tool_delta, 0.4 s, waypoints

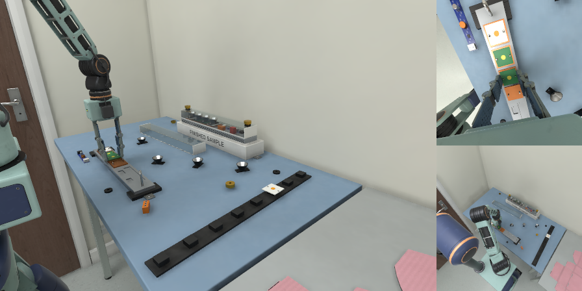R -371 311 827, 0 100 1, 79 -1 61, 39. Base. Camera 355, -2 34 94, 100 4 0

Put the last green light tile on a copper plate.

R500500501500500500511
